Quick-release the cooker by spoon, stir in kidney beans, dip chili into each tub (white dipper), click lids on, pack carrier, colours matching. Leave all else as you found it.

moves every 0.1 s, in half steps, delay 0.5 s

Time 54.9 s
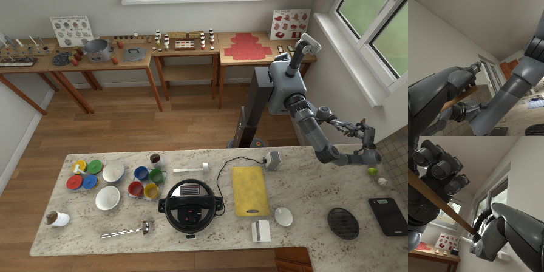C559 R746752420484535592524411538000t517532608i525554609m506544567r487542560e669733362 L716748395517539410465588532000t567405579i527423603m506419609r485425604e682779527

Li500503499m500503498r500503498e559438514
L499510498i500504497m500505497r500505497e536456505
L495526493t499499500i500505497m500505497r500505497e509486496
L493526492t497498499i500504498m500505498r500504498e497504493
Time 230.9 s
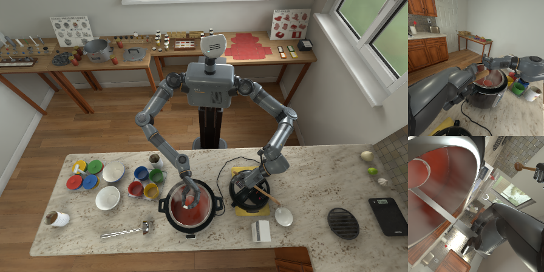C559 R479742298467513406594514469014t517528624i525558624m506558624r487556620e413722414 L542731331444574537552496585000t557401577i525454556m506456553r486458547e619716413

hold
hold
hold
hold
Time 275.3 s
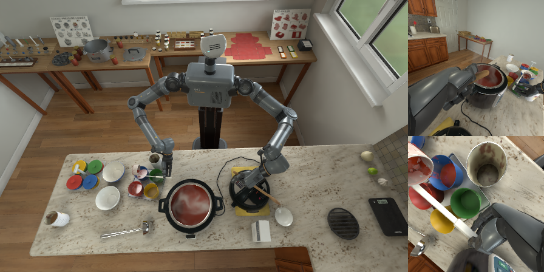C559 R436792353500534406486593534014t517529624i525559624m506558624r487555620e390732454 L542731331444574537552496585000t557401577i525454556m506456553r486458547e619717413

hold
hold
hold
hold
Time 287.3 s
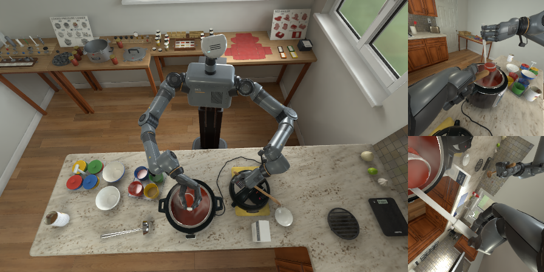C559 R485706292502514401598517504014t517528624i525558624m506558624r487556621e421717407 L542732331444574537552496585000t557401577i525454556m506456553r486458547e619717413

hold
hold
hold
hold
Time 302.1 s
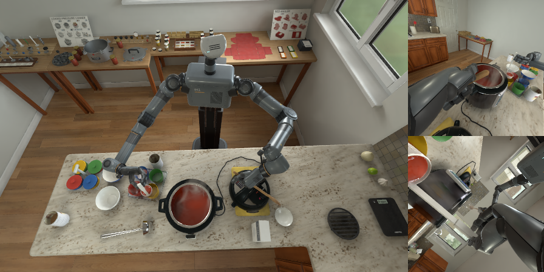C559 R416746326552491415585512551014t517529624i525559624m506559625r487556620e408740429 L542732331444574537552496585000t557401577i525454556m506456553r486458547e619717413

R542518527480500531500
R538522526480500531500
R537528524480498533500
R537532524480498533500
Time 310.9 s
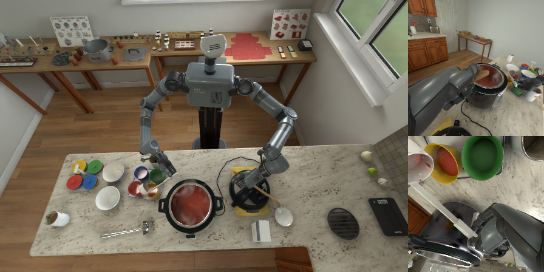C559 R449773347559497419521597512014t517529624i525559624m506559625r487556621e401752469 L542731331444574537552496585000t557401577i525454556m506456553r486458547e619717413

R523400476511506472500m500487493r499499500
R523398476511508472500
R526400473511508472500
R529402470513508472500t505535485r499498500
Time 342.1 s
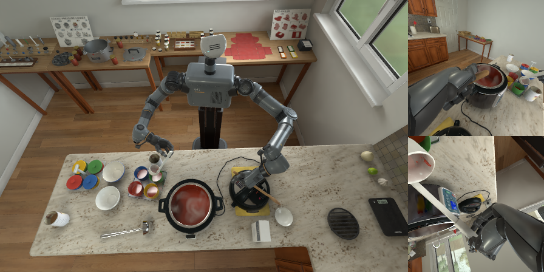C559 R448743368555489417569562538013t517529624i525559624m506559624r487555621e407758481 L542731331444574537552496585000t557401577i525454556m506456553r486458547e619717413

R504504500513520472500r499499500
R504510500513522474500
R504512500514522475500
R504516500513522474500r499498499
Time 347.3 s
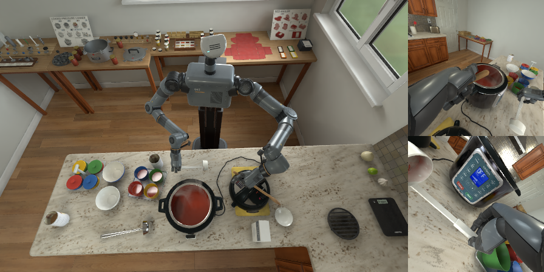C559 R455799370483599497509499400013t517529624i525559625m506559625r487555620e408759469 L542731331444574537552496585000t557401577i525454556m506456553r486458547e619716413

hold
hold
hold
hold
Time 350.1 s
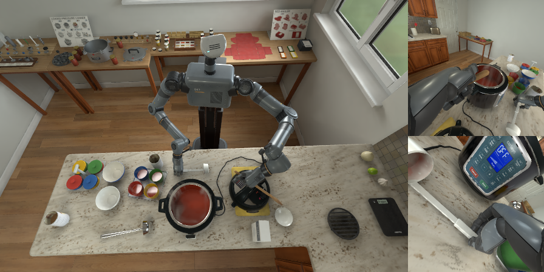C559 R456815370485599500508501400014t517529624i525559624m506559625r487555621e413763470 L545730331445576535552498586000t557401577i525454556m506456553r486458547e620716413

R530468534488496479500t500499500i500505500m500505500 L550470502486500497500
R540480543486496473500t500494500i501509501m500509500r499510500 L553470504486500497500
R546484542485494471500t500499500i500503500m500503500r500505500 L553470504488500496500
R554484531488488473500t500494500i501507500m500507500r499508500 L552470502488500496500
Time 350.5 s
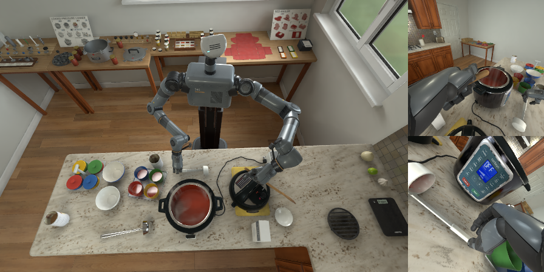C559 R457802371486599499508500400016t517528624i525560624m506560625r487556621e411761469 L556724331446580527551506586000t557401577i525454556m506456553r486458547e624713418

R559482514490484474500t500499500i500502500m500502500r500503500e497496516 L551470500488500496500e512482519
R564476493495478476500t500494500i501507500m500507500r499507500 L551472498487500499500
R567470474499474481500t500490500i501510500m500510500r499510500 L551472498487500499500
R572462460503470484500t500489500i501511500m500511500r499512500 L549472501489500498500
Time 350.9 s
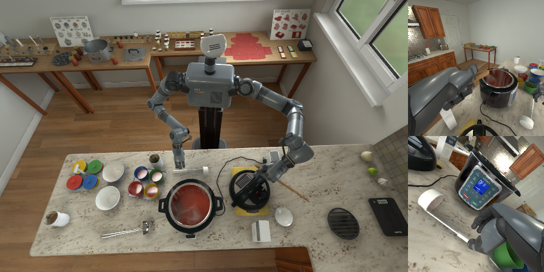C559 R465796378503599490510490401027t517524624i525568625m506568625r486567621e410761479 L567717331447583519551513585000t557401577i525454556m506456553r486458547e628710423

R578460451503466486500 L551472500488498496500
R579458449504464488500 L551472500488498496500
R579458449504464488500 L548474501489500498500
R579458449504464488500i500501500m500501500 L529482502493500498500
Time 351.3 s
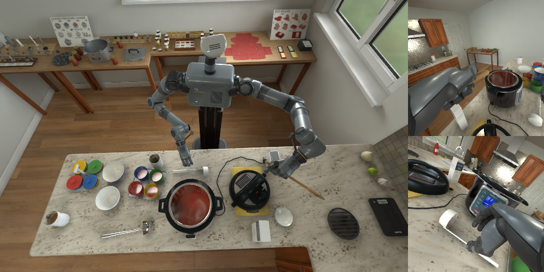C559 R479791379523596486520481404038t517520624i526574625m506574625r485574621e410760483 L579711330449585510551521584000t557401577i525454556m506456553r486458547e630707427

R580458446506464487500 L509494501497500499500
R578458447506464487500
R578458447504466488500
R580462451503468490500 L500500500
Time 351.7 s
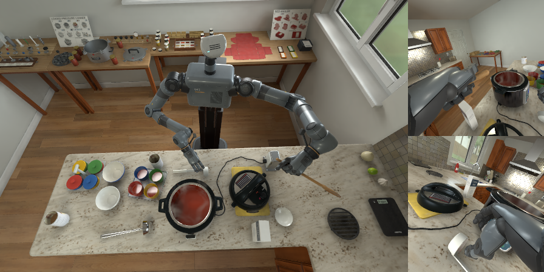C559 R495782370534594496542481411056t517510624i527583625m506583625r484584621e409759462 L590705330450587502550527582000t557401577i525454556m506456553r486458547e631705430

R581466454503470492500
R582474458501476497500
R581482461498482501500
R582490467498488505500
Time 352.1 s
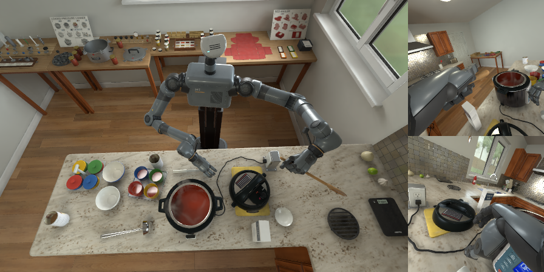C559 R512774359542590510562479424057t517510624i527583625m506584625r484584621e414753438 L592704330451587500550529581000t557401577i525454556m506456553r486458547e632705430

R581498471495494510500
R581506476493500515500
R580514480493504520500
R582520484490510523500
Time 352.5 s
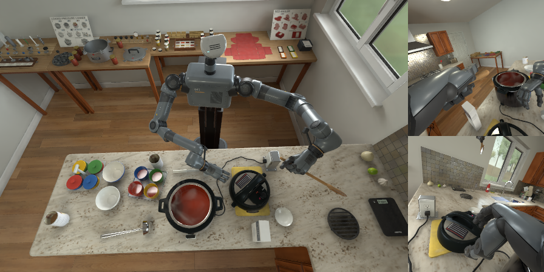C559 R530767349542588520575478438057t517510624i527583625m506584625r484584621e427745419 L592704330451587500550529581000t557401577i525454556m506456553r486458547e632705430

R582528486487514526500
R583532488485518529500
R584534490486520531500e606458496
R586536491486520531500e618438502
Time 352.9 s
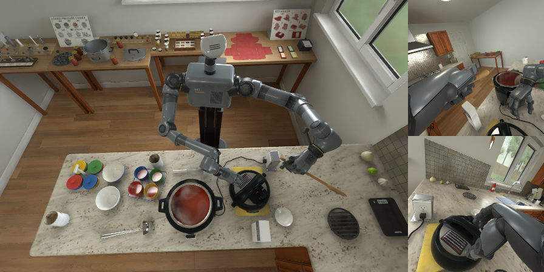C559 R547768343534592519580483442057t517510624i527583625m506584625r484584621e444739408 L592704330451587500550529581000t557401577i525454556m506456553r486458547e632705430

R578534492485518529500e626432516
R547518493487512518500e586460519
R515504494e531486509
R497500497
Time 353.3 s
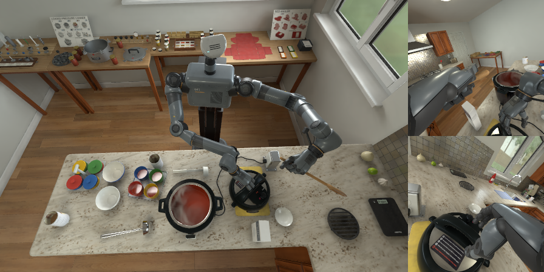C559 R564774339516598509576494435057t517510624i527583625m506584625r484584621e463733405 L592704330451587500550529581000t557401577i525454556m506456553r486458547e632705430

hold
R496500500
hold
L505500502
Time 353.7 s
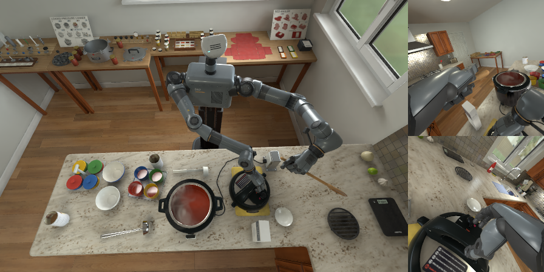C559 R577780337499600501569501427057t517510624i527584625m506584625r484584621e487721407 L593704330450587500550529581000t557401577i525454556m506456553r486458547e632705430

R503502501 L505498502
hold
hold
hold
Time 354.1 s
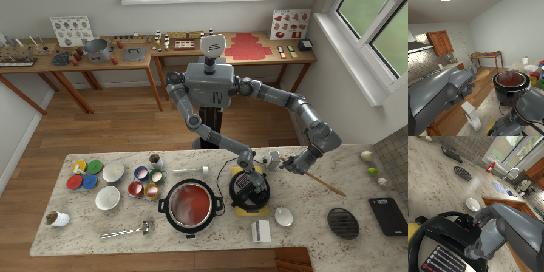C559 R576780337500600500569500427057t517510624i527584625m506584625r484584621e487720407 L592704330451587500551529581000t557401577i525454556m506456553r486458547e632705430

hold
R500504500 L500504500
R500516500e503516501 L500518500e501514502
R501534502e503532503 L500534500e501528502
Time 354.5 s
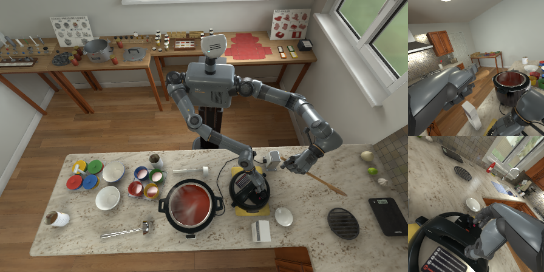C559 R576780337500600500569500427057t517510624i527584625m506584625r484584621e487721407 L593704330451587500550529581000t557401577i525454556m506456553r486458547e632705430

R500546500e506540504 L500546500e501538504
R500542500e505538502 L500542500e501538502
R500534500e502534499 L500534500e500534500
R500532500e499534498 L498530501e500532500
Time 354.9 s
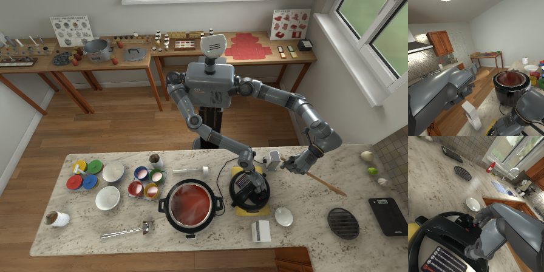C559 R576781337500600500569500427057t517510624i527584625m506584625r484584621e487721407 L593704330451587500550529581000t557401577i525454556m506456553r486458547e632705430

R500532500e499536496 L499530503e499536498
R498522501e496532495 L498522501e499534496
R498508501e496518495
hold
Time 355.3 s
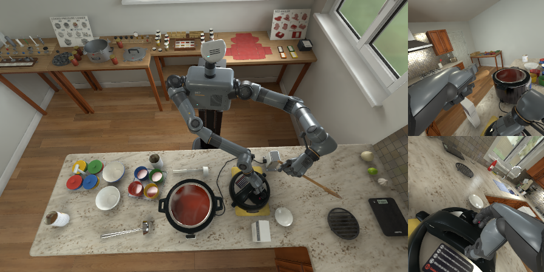C559 R576790337500600500569500427057t517510624i527584625m506584625r484584621e488728408 L593714330451587500550529581000t557401577i525454556m506456553r486458547e632712431

hold
hold
hold
Rt500505500i500495500m500495500r500495500
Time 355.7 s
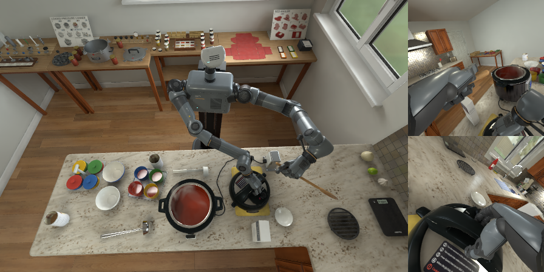C559 R576796337499600500569500427057t517510624i527584625m506584625r484584621e488736407 L593719330451587500550529581000t557401577i525454556m506456553r486458547e632720430

hold
Rt500505500i500495500m500495500r500495500
Rt500504500i500495500m500495500r500495500
Rt500504500i500495500m500495500r500495500
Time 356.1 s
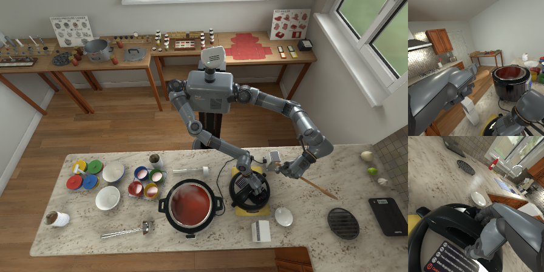C559 R576795337500600500569500427057t517510624i527584625m506584625r484584621e487736407 L592719330451587500550529581000t557401577i525454556m506456553r486458547e632720430

Rt500504500i500495500m500495500r500495500
Rt500504500i500495500m500495500r500495500
R500500500t500504500i500495500m500495500r500495500
Rt500504500i500495500m500495500r500495500
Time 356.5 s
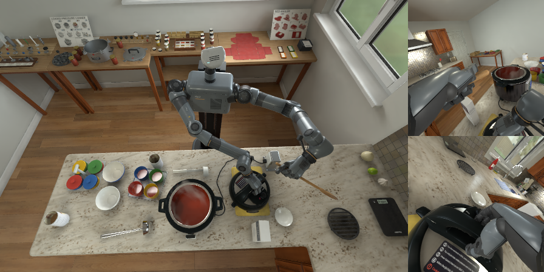C559 R576796337500600500569500427047t517515624i526578625m506578625r485579621e487736407 L593719330451587500550529581000t557401577i525454556m506456553r486458547e632720430

Rt500504500i500495500m500495500r500495500
Rt500505500i500495500m500494500r500495500
Rt500505500i500497500m500494500r500501500
Rt500505500i500501500m500494500r500501500
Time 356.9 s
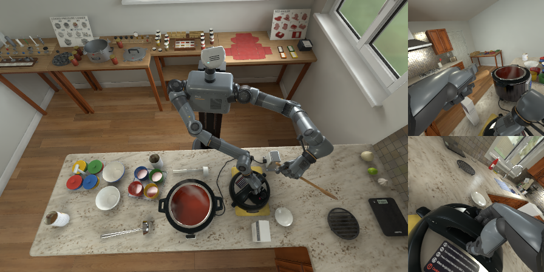C559 R576795337500600500569500427035t517520624i526572625m506572625r485572621e487736407 L593719330451587500550529581000t557401577i525454556m506456553r486458547e632720430

Rt500505500i500501500m500494500
Rt500500499m500497500
Rt501511497i499491498m500497498r500498500
Rt503525491i499483495m500493496r500496499 L501500502
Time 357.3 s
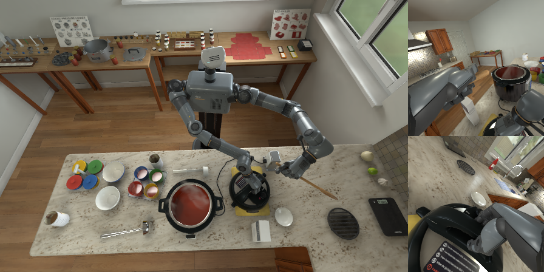C559 R576796337500600500569500427024t517525624i525567625m506565625r486567621e488736407 L593719330451587500550529581000t557401577i525454556m506456553r486458547e632720430

Rt504536485i498478492m500490495r500494498
hold
Rt504532486r500496499
hold
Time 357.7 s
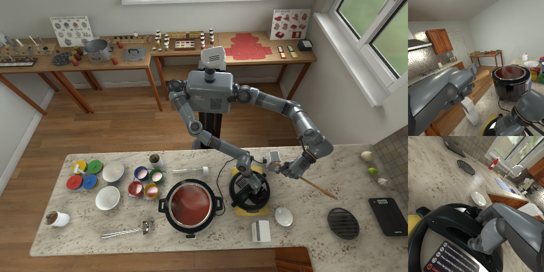C559 R576796337500600500569500427021t517527624i525568625m506561626r485569621e488736407 L592719330451587500550529581000t557401577i525454556m506456553r486458547e632720430

hold
Rr500496499
hold
R499490503
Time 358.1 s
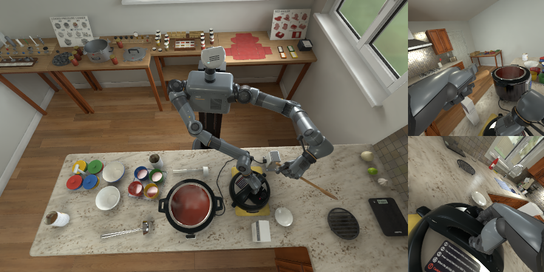C559 R576796337500600500569500427012t517532622i525563624m506558623r486566620e488736407 L593719330451587500550529581000t557401577i525454556m506456553r486458547e632720430

R499488503
hold
hold
R499484503
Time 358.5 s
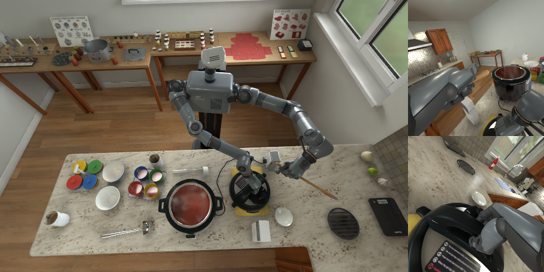C559 R576796337500600500569500427012t516532622i525564624m506558623r486566620e488736407 L593719330451587500550529581000t557401577i525454556m506456553r486458547e632720430

R499462503e488476485
R499438503e480452475
R496418501e475438473
R491412504499498498500e470434473
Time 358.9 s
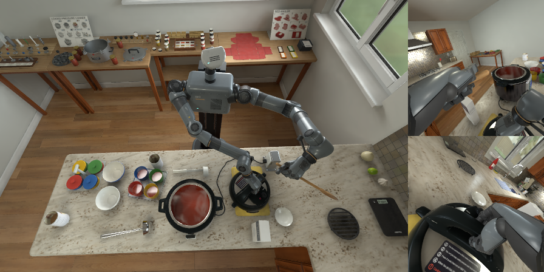C559 R576796337499600500569501427012t516532622i525564624m506558623r486566620e487736407 L593719330451587500550529581000t557401577i525454556m506456553r486458547e632720430

R481408505499494498500e462422472
R470404505498492501500e453426477
R463400503498492501500e448436481
R459398505500492500500
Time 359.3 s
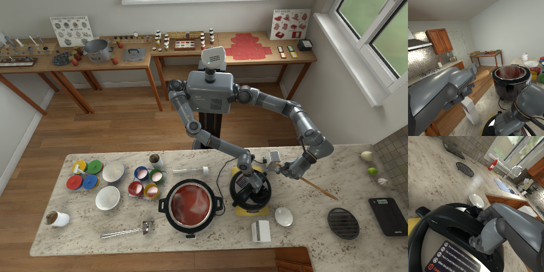C559 R576788337499600500569501427012t516532622i525564624m506558623r486566621e485732405 L593719330451587500550529581000t557401577i525454556m506456553r486458547e632720430

R459400505499494498500
R456404502499494498500
R450410498500496500500t506531486r500494498
R444416493
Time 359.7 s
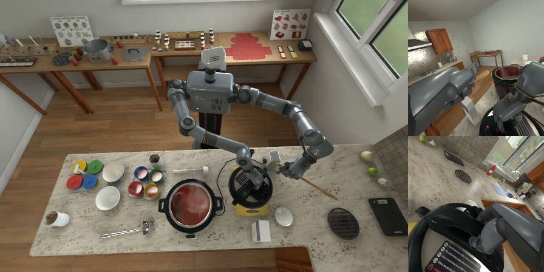C559 R572770337499600500572501430012t516532622i525564624m506558623r486566621e477717399 L593719330450587500550529581000t557401577i525454556m506456553r486458547e632720430

R436424488
R430428484499502498500
R424438480499506498500
R419446479500506500500
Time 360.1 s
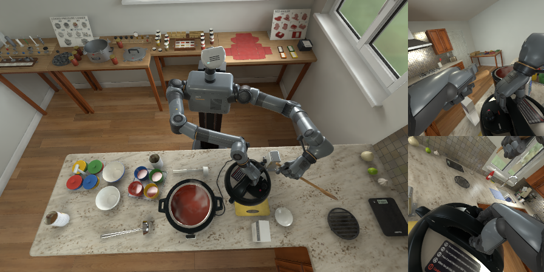C559 R563751338500600500575500434012t516532622i525564624m506558623r486567621e467708397 L593719330451587500550529581000t557401577i525454556m506456553r486458547e632720430

R414452475498508501500
R412456471498508501500
R411466469500508500500
R411470468500506500500
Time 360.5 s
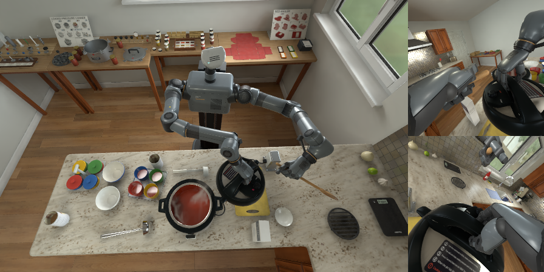C559 R550737335500600501574500433012t517532622i525564624m506558623r486566620e456702397 L593719330450587500550529581000t557401577i525454556m506456553r486458547e632720430

R410476466498504501500e457496512
R412482465498504501500t504530487e462494512
R413490462e467504510
R412494460e473508508
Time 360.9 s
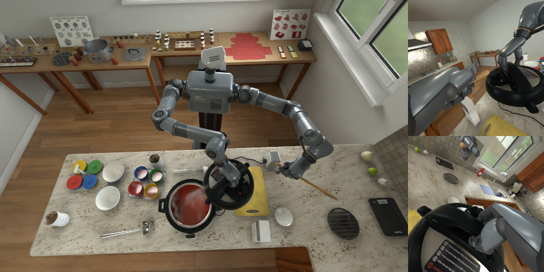C559 R531729329500600501571501429012t517533622i525564624m506558623r486566620e445700398 L593719330451587500550529581000t557401577i525454556m506456553r486458547e632720430

R412498459e478504509
R412500459e483506506
R413502458e491508504
R420506464e496506500
